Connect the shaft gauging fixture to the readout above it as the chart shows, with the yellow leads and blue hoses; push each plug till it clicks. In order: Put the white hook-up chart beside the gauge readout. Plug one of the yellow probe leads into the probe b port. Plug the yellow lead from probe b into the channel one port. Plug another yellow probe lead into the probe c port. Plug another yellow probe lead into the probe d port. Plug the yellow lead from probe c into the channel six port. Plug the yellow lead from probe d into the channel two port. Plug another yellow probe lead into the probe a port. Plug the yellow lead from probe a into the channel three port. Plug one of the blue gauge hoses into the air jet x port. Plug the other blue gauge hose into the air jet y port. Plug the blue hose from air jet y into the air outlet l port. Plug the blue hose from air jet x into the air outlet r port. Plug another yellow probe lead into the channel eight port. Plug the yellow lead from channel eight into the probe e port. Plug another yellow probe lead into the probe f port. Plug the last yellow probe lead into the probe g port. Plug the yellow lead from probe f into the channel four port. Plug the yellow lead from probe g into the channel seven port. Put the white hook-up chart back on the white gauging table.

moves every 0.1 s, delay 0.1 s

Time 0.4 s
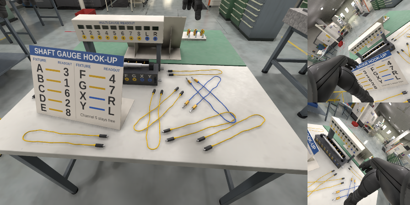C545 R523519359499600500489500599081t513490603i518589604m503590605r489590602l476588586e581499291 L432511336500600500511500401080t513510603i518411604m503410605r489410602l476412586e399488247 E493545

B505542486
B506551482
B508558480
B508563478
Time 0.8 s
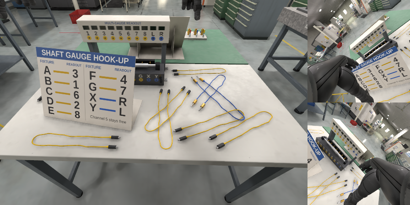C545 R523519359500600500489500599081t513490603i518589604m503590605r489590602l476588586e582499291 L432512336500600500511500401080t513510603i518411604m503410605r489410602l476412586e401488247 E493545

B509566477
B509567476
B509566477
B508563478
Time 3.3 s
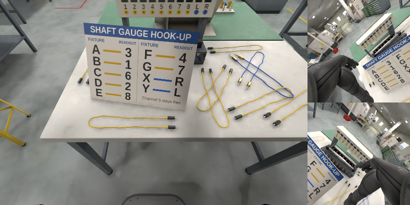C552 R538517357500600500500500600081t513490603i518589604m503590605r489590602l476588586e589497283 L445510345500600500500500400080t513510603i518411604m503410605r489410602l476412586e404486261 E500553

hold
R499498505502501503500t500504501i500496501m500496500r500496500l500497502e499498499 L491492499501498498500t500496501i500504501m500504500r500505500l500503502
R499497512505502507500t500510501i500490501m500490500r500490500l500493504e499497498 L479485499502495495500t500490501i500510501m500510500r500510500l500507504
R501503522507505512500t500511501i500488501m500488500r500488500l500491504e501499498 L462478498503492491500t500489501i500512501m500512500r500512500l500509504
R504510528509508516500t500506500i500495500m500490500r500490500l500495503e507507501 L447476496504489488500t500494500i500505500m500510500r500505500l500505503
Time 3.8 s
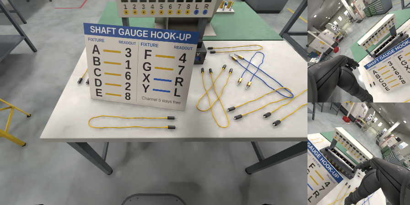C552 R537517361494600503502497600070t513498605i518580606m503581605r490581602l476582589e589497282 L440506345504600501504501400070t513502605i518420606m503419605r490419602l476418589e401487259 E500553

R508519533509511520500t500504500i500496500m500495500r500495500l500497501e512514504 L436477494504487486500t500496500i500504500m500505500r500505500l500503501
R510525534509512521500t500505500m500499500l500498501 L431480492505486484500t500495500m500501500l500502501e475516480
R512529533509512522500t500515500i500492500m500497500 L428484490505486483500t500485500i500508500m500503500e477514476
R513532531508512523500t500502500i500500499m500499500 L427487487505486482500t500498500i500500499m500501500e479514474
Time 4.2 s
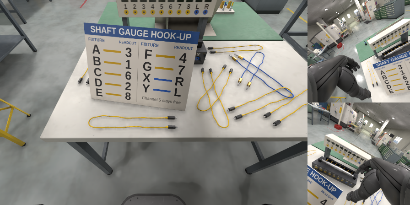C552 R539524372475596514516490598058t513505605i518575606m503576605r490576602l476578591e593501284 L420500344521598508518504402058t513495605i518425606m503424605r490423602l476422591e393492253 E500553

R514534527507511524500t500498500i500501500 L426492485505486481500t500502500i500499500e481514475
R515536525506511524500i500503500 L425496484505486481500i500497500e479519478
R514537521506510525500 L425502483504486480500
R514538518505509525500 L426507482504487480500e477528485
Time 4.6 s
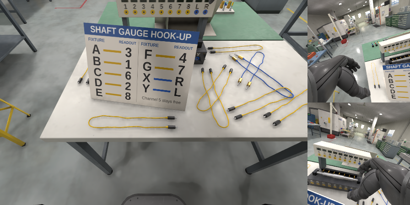C552 R543534381454585525530489595059t513504605i518576605m503575605r490576602l476577591e599509285 L397497340539590517534504406059t513496605i518424605m503425605r490424602l476423591e386498246 E500553

R513539514504508526500 L427514482504488479500e477530486
R513539510503507526500e517527499 L429521482504489479500e477534487
R512540505502506526500e517526497 L432527482504489478500
R511540501501505526500 L435534483504490477500
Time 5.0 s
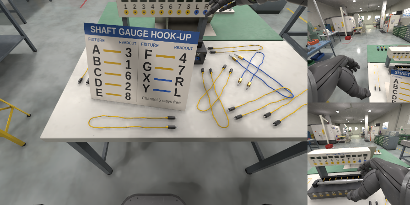C552 R546546385434568533540495591059t513504605i518576605m503575605r490576602l476577591e605518285 L375503335556578527545498411059t513496605i518424605m503425605r490424602l476423591e378509241 E500553

R510540497500504526500 L439540485503490477500
R509540493499503526500 L443545488503491477500
R509539488498502527500 L449551491502492476500
R508539484497501527500 L455556494502493476500
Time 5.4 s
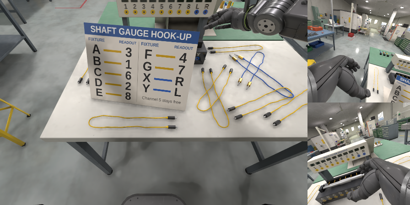C552 R548558384419547535544507590059t513504605i518576605m503575605r490576602l476577591e611528283 L356515332571560536552489415059t513496605i518424605m503425605r490424602l476423591e372524241 E500553

R507537481496500527500 L463562499501495475500
R506536478496499526500 L471566504501496476500
R505531478495498523500 L480563508501497478500
R504527478495498520500 L487558509501498481500
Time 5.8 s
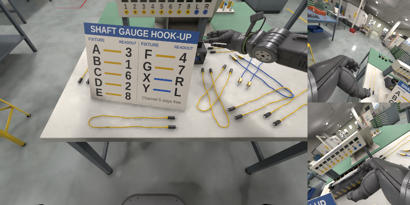C552 R550568378409524533539523589059t513504605i518576605m503575605r490576602l476577591e616540278 L346534333583539541552476418059t513496605i518424605m503425605r490424602l476423591e369541245 E500553

R503523478495498519500 L493552512500499483500
R501523475494497520500 L500555517500500482500
R500524471494497522500 L507559523500501481500
R498524468493496523500 L516562531499503480500
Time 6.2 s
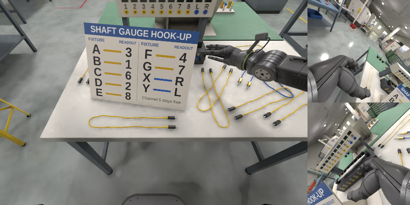C552 R550575371405506530530536588059t513504605i518576605m503575605r490576602l476577591e619543275 L344551338589521541546466418059t513496605i518424605m503425605r490424602l476423591e370552250 E500553

R496523468492496523500 L523561535499504481500
R490517473492496520500 L532555538498505482500
R486512480494496515500 L538550540498506484500
R487506487496497509500 L544544541498507486500
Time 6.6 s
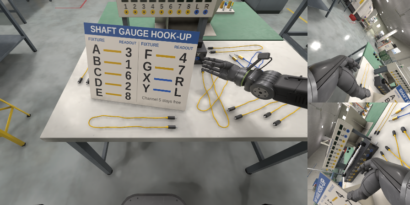C552 R548581363405487527517548586059t513504605i518576605m503575605r490576602l476577591e620546272 L353569349593503536534456417059t513496605i518424605m503425605r490424602l476423591e374564262 E500553

L548538542498508488500
L553532542499508490500
R499500498500500501500 L556526542499509491500
L559521541499509492500
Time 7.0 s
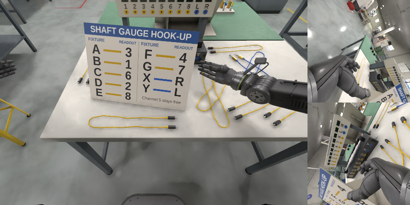C552 R545581361405483526514551585059t513504605i518576605m503575605r490576602l476577591e620547272 L368580362596491528520452415059t513496605i518424605m503425605r490424602l476423591e382571274 E500553

L561515539499510493500
L564510538499510495500
L565505535499511496500
L567500533500511498500
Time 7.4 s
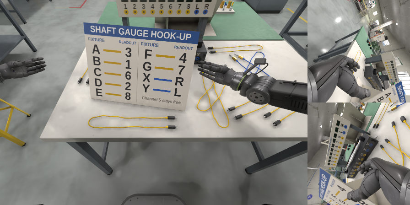C552 R545581361405483526514551585059t513504605i518576605m503575605r490576602l476577591e620547272 L387584374597485517507450414059t513496605i518424605m503425605r490424602l476423591e391574285 E500553

L568497529500512499500
L569494524500513499500e525498524
L568492517500513499500e521501518
L559492507500512499500e512505507
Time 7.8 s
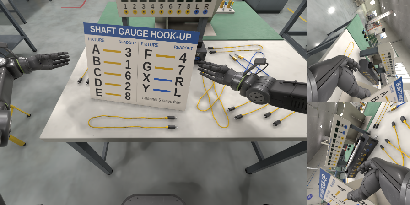C552 R545581361405483526514551585059t513504605i518576605m503575605r490576602l476577591e620547272 L409583382599483503495449414059t513496605i518424605m503425605r490424602l476423591e399574293 E500553

L547493497500510499500e504509498
L530496493500507499500e499508495
Le499504497
hold
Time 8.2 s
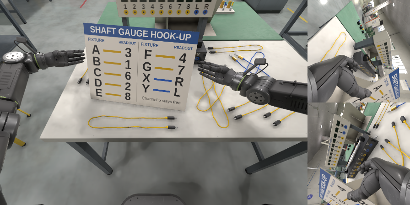C552 R545581361405483526514551585059t513504605i518576605m503575605r490576602l476577591e620547272 L421582382598483494486450415059t513496605i518424605m503425605r490424602l476423591e399576292 E500553

hold
L501499498
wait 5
L500499498
R500499498
hold
hold
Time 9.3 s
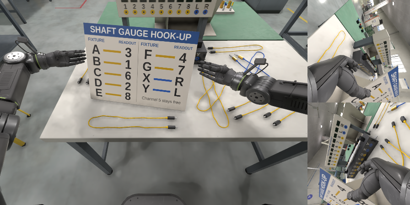C552 R545581361405483526514551585059t513504605i518576605m503575605r490576602l476577591e620547272 L421582381598482494486450415059t513496605i518424605m503425605r490424602l476423591e399577292 E500553

hold
R495498500t500502500i500498500m500497500r500497500l501495501 L506498498t500498500i500503500m500503500r500503500l500505501
R490497501t500504500i500495500m500495500r500495500l501493501 L512496497t500496500i500505500m500505500r500505500l500507501
R482496503m500495500 L520495497m500505500r500505500
R477496505t500504500i500495500m500495500r500495500l500496500 L526494496t500496500i500505500m500505500r500505500l500505500
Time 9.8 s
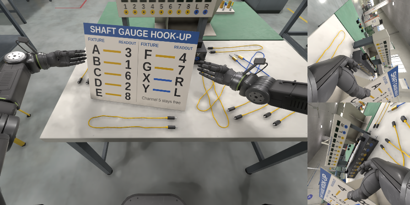C552 R544581361405483526514550585054t513506605i518573605m503572605r490573602l477572592e619548273 L423581381598482494486450415054t513494605i518428605m503428605r490427602l477428592e398578290 E500553

R474495506t500504500i500495500m500495500r500495500l500496500 L529494496t500496500i500505500m500505500r500505500l500504500
R474495506t500504500i500495500m500495500r500495500l500496500 L530494496500500501500t500496500i500505500m500505500r500505500l500504500
R476495505t500504500i500495500m500495500r500495500l500496500 L527494497t500496500i500505500m500505500r500505500l500504500
R480495504t500504500i500495500m500495500r500495500l500496500 L523495497t500496500i500505500m500505500r500505500l500504500
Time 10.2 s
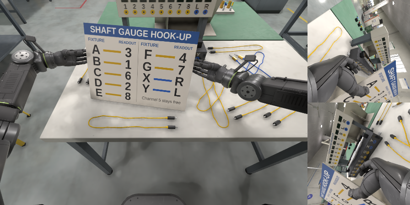C552 R536580363405483526514551585044t513510605i518567605m503566605r490567602l477567592e617550278 L432580380598483494486449415044t513490605i518433605m504434605r490433602l476433592e398581288 E500553

Rt500504500i500495500m500495500r500495500l500496500 L515496498t500496500i500505500m500505500r500505500l500504500
R493498501t500504500i500495500m500495500r500495500l500496500 Lt500496500i500505500m500505500r500505500l500505500
Rt500504500i500495500m500495500r500495500l500496500 Lt500496500i500505500m500505500r500505500l500505500
Rt500505500i500495500m500495500r500495500l500496500 Lt500495500i500505500m500505500r500505500l500505500
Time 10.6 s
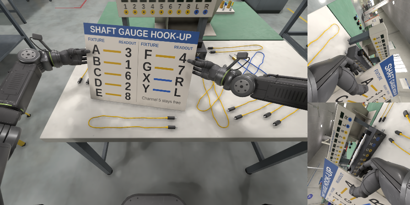C552 R532579364405483526514551585033t513515605i518561605m503560605r490561602l477562592e615549280 L437579380598483494486449415033t513485605i518439605m504440605r490439602l476439592e398582287 E500553

Rt500505500i500495500m500495500r500495500l500496500 Lt500495500i500505500m500505500r500505500l500505500
Rt500505500i500495500m500495500r500495500l500495500 Lt500495500i500505500m500505500r500505500l501505500
Rt500505500i500494500m500495500r500495500l500495500 Lt500495500i500505500m500505500r500505500l501506500
Rt500505500i500494500m500495500r500495500l500495500 Lt500495500i500506500m500505500r500505500l500506500
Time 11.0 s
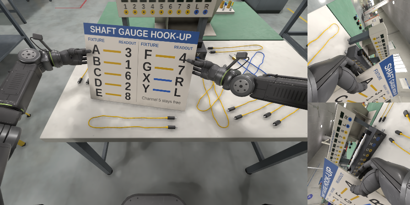C552 R532579365405483526514551585022t513520605i518555605m504554605r490555602l477557592e615549280 L437579380598483494486449415022t513480605i518445605m504446605r490445602l477445592e398582287 E500553

Rt500505500i500494500m500495500r500495500l500495500 Lt500495500i500506500m500505500r500505500l500506500
Rt500505500i500494500m500495500r500495500l500495500 Lt500495500i500506500m500505500r500505500l500506500
Rt500506500i500494500m500495500r500495500l500494500 Lt500494500i500506500m500505500r500505500l500506500
Rt500501500i500494500m500495500r500494500l500494500 Lt500494500i500506500m500505500r500505500l500505500
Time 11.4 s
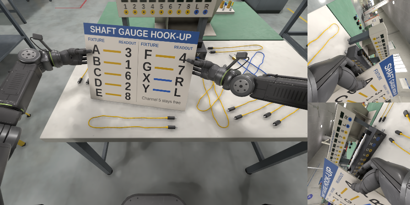C552 R532579365405483526514551585011t513525605i518548606m504548606r490549602l477551592e615549280 L437579380598483494486449415010t513474605i518452606m504452605r490451602l477452592e398582287 E500553

Ri500495500m500494500r500494500l500494500 Lt499494500i500506500m500505500r500505500
Rt500505498i500498498m500499499r500493500l500494500 Lt500496499i500502499m500500499r500507500l500503500
Rt500513497i500495498m500498499r500497500l500498500 Lt500492497i500504498m500500499r500505500
Rt501518495i499493497m500498498r500496500l500498500 Lt501486494i499505497m500501498
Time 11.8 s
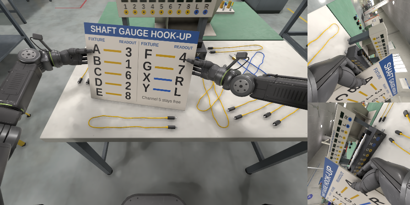C552 R532579365405483526514551585003t513527604i517542605m504543605r489542603l477543592e615549280 L437579380598483494486449415001t513471605i518458605m504456605r489457603l476457592e398582287 E500553

Rt501518494i499493497m500497498r500496498l500497500 Lt501484493i499505496r500503498
R500498499i499492496m500497498r501495498 L500498498t501483494i499505497m500504499r501504498l500501500
R500491499i500491496r501494497 L500491499t501483494i500508496m500504499l501503500
R500480498m500497499l502498499 L500480499i500508497r501503498l501502499
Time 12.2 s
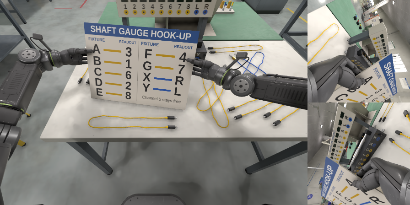C552 R532579365405483526514550585000t513531604i517541604m503542604r489542603l476541593e615549280 L437579380598483494486449415000t513469604i517458605m503457604r489458603l476458592e397582287 E500553

R500466498r501495498 L500466499l501503499
R500455498l501499499 L500455498t501485494i499510496
R500448497 L499449498r500502499
R500444498 L499445498
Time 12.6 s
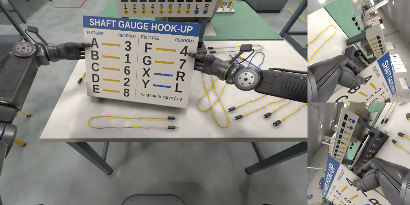C552 R532569364405483526514551585000t514531604i519542605m503542604r489540603l478540592e616542279 L437569380598483494486449415000t513468604i518457605m503458604r490458602l477460592e396578288 E500553

R500444498 L500444499
R500444498 L500444499e496473510
R500444498 L500445498
R500445498 L499446498
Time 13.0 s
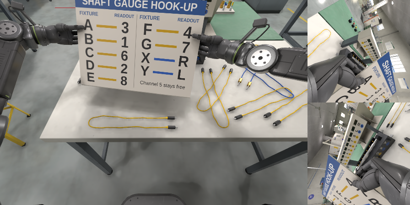C552 R532552364405483526514551585000t514531604i519542605m503542604r489540603l477540591e616530276 L437552380598484494486449415000t513468604i518457605m503458604r489459602l476460592e394570290 E500553

R500452498 L500452498
R500461498i497490496m501499500 L500460498
R500474498 L500474499
hold
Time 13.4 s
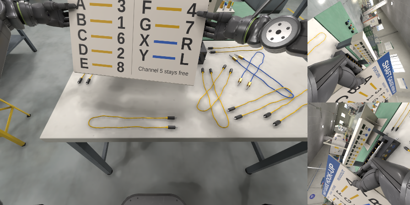C552 R532538365405483526514551585000t514531604i518542605m504542605r489540603l477540591e614522274 L437537380598484494486449415000t513468604i518457605m503458604r489459602l477460592e394564293 E500553

Lt501485495m500504498l502501500
hold
hold
hold
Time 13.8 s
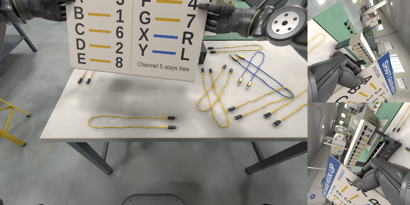C552 R532535364405483526514551585000t513531604i516542605m504542605r489540603l477540591e614521273 L437535380598483494486449415000t513468605i518458605m503458604r489459602l478460592e394563293 E500553

hold
Lm501504498l499501499
hold
R500496499e500499502 L500496498e501495501
R500490498e500493502 L500490498e501490501
R501482498e500485502 L500482498e501482501
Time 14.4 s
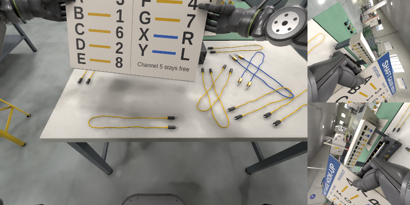C552 R532535364405483526514551585000t513531604i516542605m504542605r489540603l477540591e614521273 L437535380598483494486449415000t513469605i518458605m503458604r489459602l477460591e394563293 E500553

R501475498e500477501 L500474498e502475502
R501468498e499471501 L500468498e502469503
R500462498e498467501 L500462498e502465504
R500463498e498468501 L500463498e502466503
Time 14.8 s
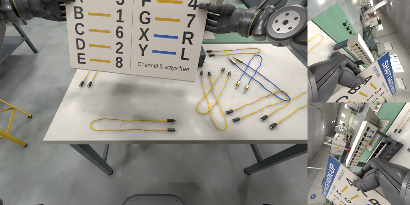C552 R532535364405483526514550585000t513531604i516542605m504542605r489540603l477540591e614520273 L437535380598483494486449415000t513469605i518458605m503458604r489459602l477460591e394562293 E500553

R500465498e499470501 L500466498e502468503
R500468498e499472501 L500469498e502469502
R500471498e500474502 L500471498e502471502
R500471498e500474502 L500471499e502471502
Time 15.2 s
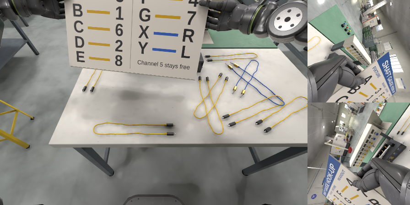C552 R532533364405483526514551585000t513531604i516542605m504542605r489540603l477540591e614519273 L437533380598483494486449415000t513469605i518458605m503458604r489459602l477460591e394561293 E500553

R500472498e500474502 L500471498t500485494m501505497r501501500l501501500e502471502
R501471498e500473502 L501471498e502470502
R501470498e500472502 L501470498e502469502
R500469498e499471502 L500469498e502468502
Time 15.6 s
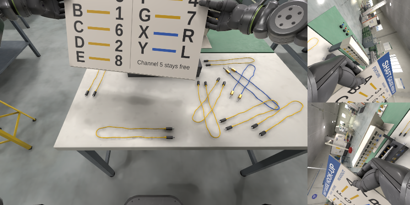C552 R532534364405483526514551585000t513531604i516542605m504542605r489540603l477540591e614519273 L437534380598483494486449415000t513469605i518458605m504458604r490459602l477460592e394561293 E500553

R500469498e499471502 L500469498e502469502
R500469498e499471502 L500469498e502469502
R500471498e500472502 L500471498e502470501
R500476498e500476503 L500477498e501473501
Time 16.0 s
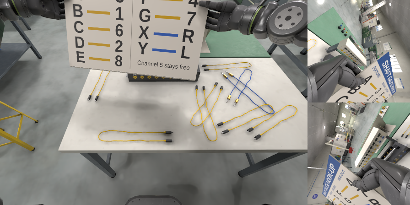C552 R532534364405483526514551585000t513531604i516542605m504542605r489540603l477540591e614519273 L437534380598483494486449415000t513469604i518458605m505458604r490459602l477461592e394561293 E500553

R500484498e500484503 L500484498e501481501
Re500492502
hold
hold
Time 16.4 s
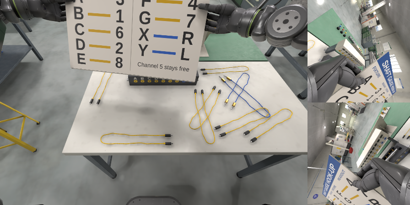C552 R532536364405483526514550585000t513531604i516542605m504542605r489540603l477540591e614521273 L437536380598483494486449415000t513469604i518458605m505458604r490459602l477461592e394563293 E500553

Ri500489495
hold
hold
B502499500
Lt501486494i499509496l501501499 B508498500
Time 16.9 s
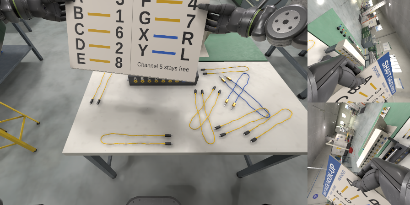C552 R532535364405483526514551585000t512531604i514542605m504542605r489540603l477540591e614521273 L437535380598483494486449415000t513469604i518458605m505458604r490459602l477461592e394563293 E500553

Ri502488495 B516497500
L502500502499500500500 B525495500
B533492500
B540490500
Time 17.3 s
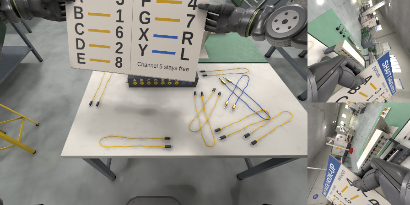C552 R532535365405483526514550585000t513531604i517542605m504542605r489540603l477540591e615522277 L437535381598483494486449415000t513469604i518458605m505458604r490459602l477461591e395563297 E500553

Ri500489495r501497499 B545490500
B550489500
Ri498490495 B553488500
Rt499517494i495494497m499499499 L499499497 B555487500
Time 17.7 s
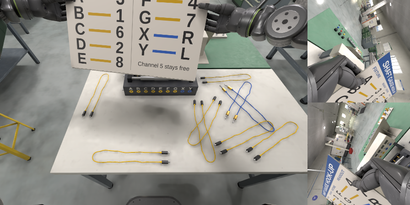C552 R532535365405483526514551585000t515530605i522540605m504542605r489540603l477540591e615521277 L437535380598483494486449415000t513469604i518458605m505459604r490459602l477460591e395563296 E500553

B555488500
Rt500516494i499489495 B554488500
B551489500
Rt501514494i500487494r501496498 B547489500
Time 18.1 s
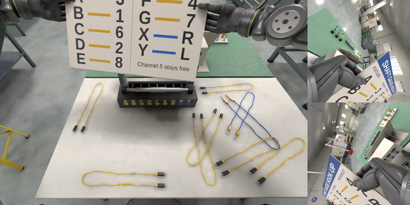C552 R532536364405483526514551585000t512532604i515542605m503542605r489540603l477540591e615521275 L437536380598483494486449415000t513469604i518458605m505459604r490459602l478461591e394563295 E500553

B542491500
B535492500
R500498496t500516494i497492496m501500500 Lt501485495i499508497m499506497 B527494500
Ri495494497m501498499r500498499 B518495500
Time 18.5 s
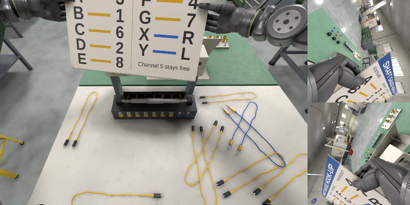C553 R532536364405483526514551585000t514530604i522540605m503542604r490539603l477540591e614521273 L437535379598483494486449415000t513469604i518458605m504459604r490459602l477460591e394563293 E500553

B510498500
Ri497490496
Rt501515495i499488495r501497498 L499498496
Lm502505497l500499500
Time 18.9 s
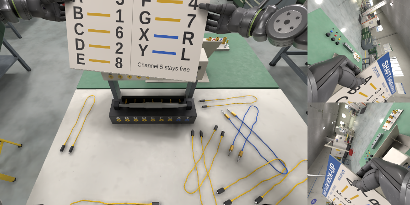C552 R532535364405483526514551585000t513531604i516542605m504542604r489540603l477540591e614521272 L437535379598483494486449415000t513469604i517458605m502459604r490459602l477461591e393563292 E500553

hold
hold
hold
hold
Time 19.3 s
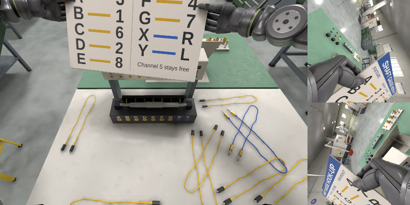C552 R532535364405483526514551585000t512531604i515542605m504542604r489540603l477540591e614521273 L437535380598483494486449415000t513469604i517458605m504459604r490459602l477460591e394563293 E500553

Ri502488494r500498499
hold
hold
hold
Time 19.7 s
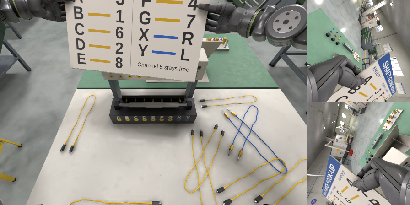C552 R532535364405483526514550585000t512531605i514541605m504542604r489540603l477540591e614521273 L437535380598483494486449415000t513469604i517458605m504459604r490459602l477460591e394563293 E500553

R501499501 L501499500
R505499511500498500500 L505499506500499500500
R510499525500497500500 L509500513500497500500
R517500541500495500500 L515500523500495500500
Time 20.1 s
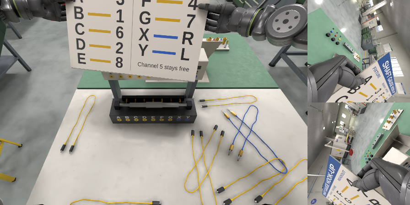C552 R532535366405483525513550585000t512531605i514541604m504542604r489540602l477540591e615525275 L437535381598483495487449415000t513469604i517458605m504459604r490459602l477460591e395563294 E500553

R523500555500493500500 L521500530500493500500
R527501563500492500500e475557546 L524500535500492500500
R528503565500492501500t503516494i502489495e464550550 L526502536500491500500
R526509562500493501500 L524508534500491500500
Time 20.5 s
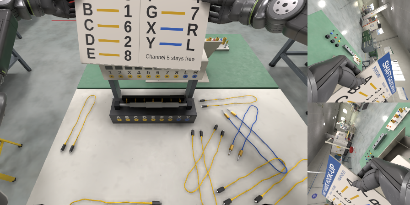C552 R539535383403484517507550586000t512531605i514541604m504542604r489540602l477540591e609541288 L443536391599483501492449414000t513469604i517458605m504459604r490459602l477460591e402561300 E500553

R523517555500494502500e446534549 L522515530501492500500
R515526538500496502500e455530537 L515524520500494500500
R508531521e469528522 L508528511
R503525507e485517510 L503523503
